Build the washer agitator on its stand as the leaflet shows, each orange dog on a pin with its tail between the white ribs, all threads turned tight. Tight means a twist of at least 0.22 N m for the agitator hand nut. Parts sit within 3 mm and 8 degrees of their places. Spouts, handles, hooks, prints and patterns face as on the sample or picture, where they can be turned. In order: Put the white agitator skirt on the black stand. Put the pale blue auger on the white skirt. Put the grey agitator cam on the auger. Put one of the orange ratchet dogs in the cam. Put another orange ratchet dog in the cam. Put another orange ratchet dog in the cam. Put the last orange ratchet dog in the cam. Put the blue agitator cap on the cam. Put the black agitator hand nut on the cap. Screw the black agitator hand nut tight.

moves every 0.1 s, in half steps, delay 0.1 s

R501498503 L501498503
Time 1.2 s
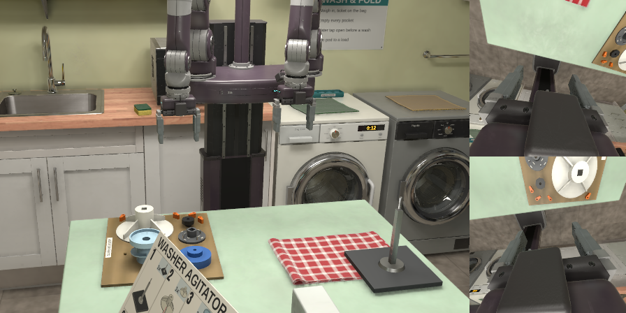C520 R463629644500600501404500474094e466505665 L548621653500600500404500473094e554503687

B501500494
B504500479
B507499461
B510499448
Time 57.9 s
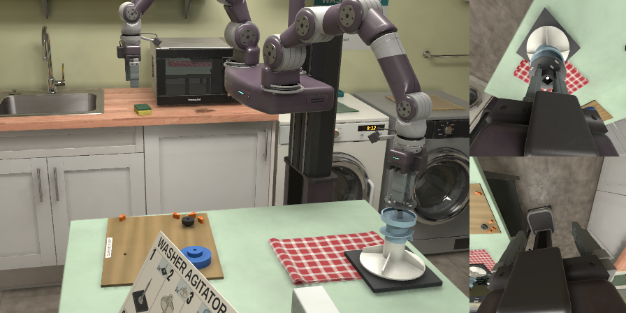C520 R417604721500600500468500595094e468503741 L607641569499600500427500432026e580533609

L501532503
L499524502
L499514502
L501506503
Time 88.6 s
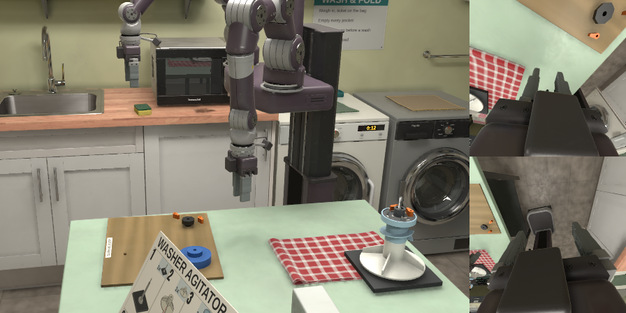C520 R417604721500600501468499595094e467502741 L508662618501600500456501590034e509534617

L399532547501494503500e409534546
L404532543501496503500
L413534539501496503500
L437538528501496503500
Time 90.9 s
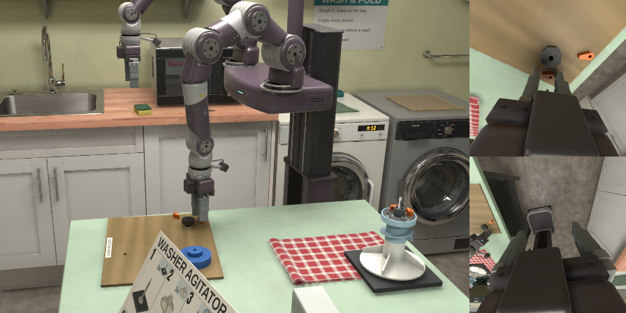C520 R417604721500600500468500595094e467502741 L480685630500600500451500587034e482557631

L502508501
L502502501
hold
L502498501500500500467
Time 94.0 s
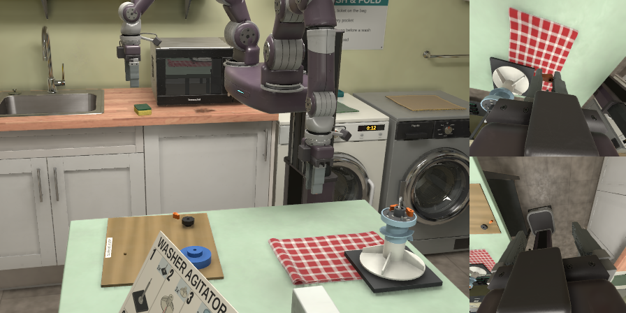C520 R417604721500600500468500595094e467503741 L561642588499600500470500595024e556519613

L600458452500508500500
L600458452501508498500
L600466452499506497500
L600480452499506497500
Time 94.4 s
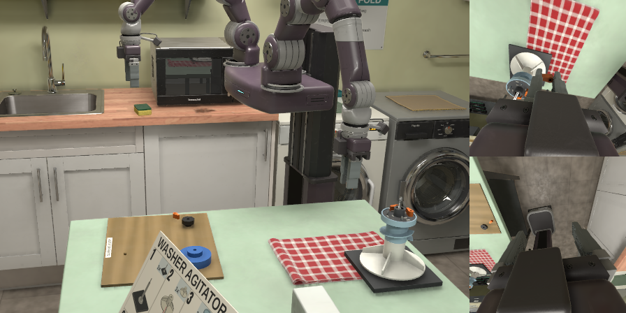C520 R417604721500600500468500595094e467503741 L581633578499600500475500597024e566519614

L593504455498506499500
L579528463498506499500
L550548478
L521552490
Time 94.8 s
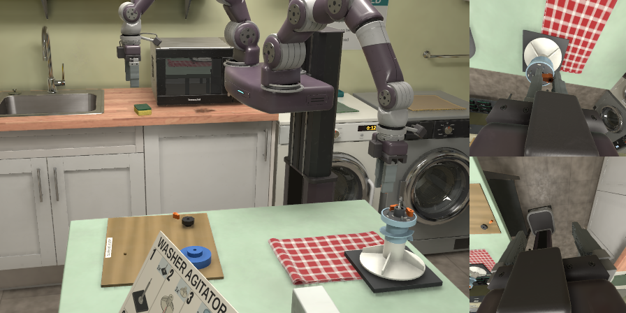C520 R417604721500600500468500595094e467503741 L597635570499600500479500598024e574527611

L504542500
L499526502
L498510503
L499502502500500500500
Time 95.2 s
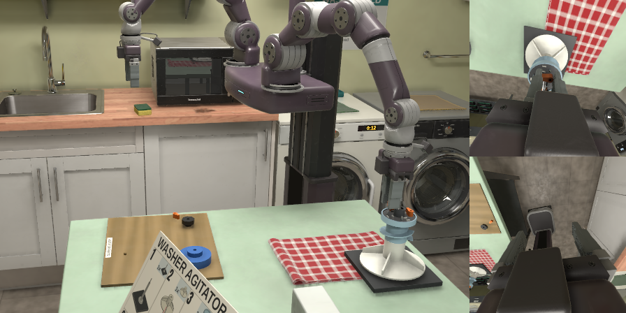C520 R417604721500600500468500595094e467503741 L600644568500600500479500598024e576534608

hold
hold
hold
hold
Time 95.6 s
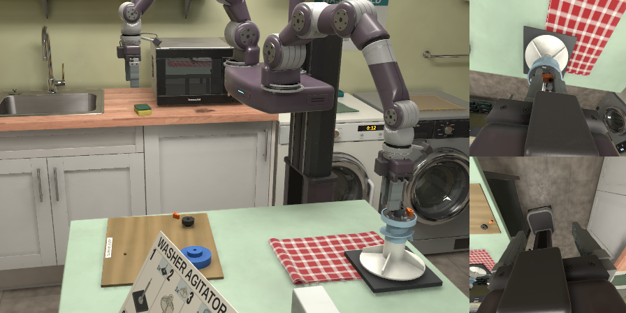C520 R417604721500600500468500595094e467503741 L600644568500600500479500598024e576534608

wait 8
L498504503
L496510502
L497514501
L500516500
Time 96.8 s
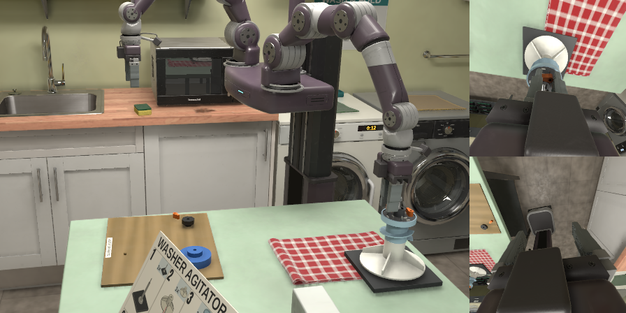C520 R417604721500600500468500595094e467503741 L600646568500600500479500598024e576535608

L500514500
L501518503
L501520503
hold
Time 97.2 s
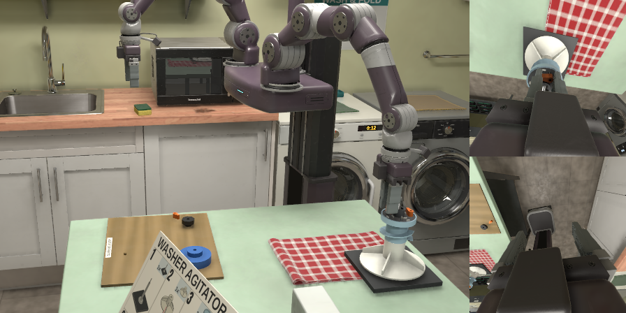C520 R417604722500600500468500595094e467503741 L600646568500600499479501598024e576537607

hold
L499510502
L499500502
L501494503
L501486503
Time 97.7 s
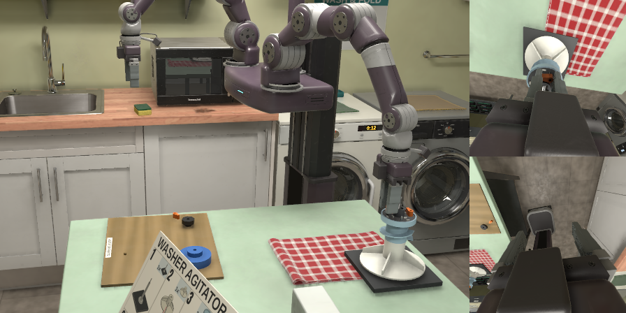C520 R417604721500600500468500595094e467503741 L600646568500600500479500598024e576536607

hold
hold
hold
hold
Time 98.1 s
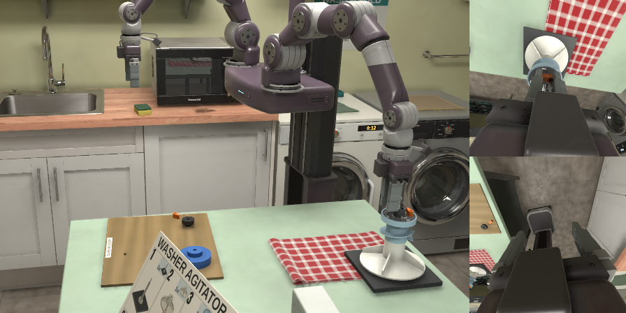C520 R417604721500600500468500595094e467503741 L600645568500600500479500598024e576535608

hold
hold
hold
hold
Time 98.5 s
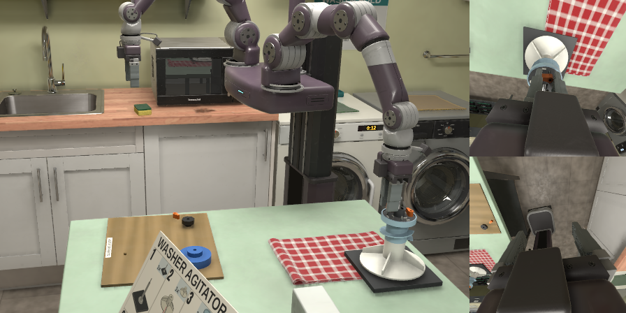C520 R417604721500600500468500595094e467503741 L600645568500600500479500598024e576535608

hold
L499498502
L498502499500502500500
L498508499
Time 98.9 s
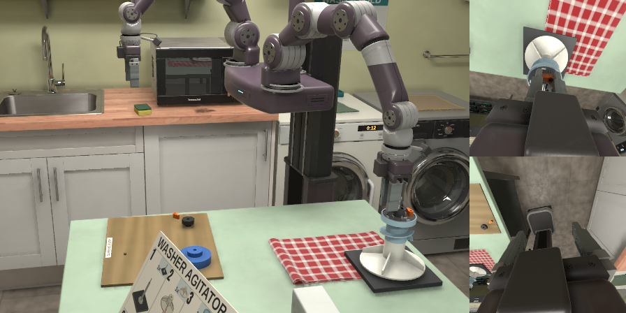C520 R417604721500600500468500595094e467503741 L600645568500600500479500598024e576535608

L499512502
L501512503
L501512503
L501510503
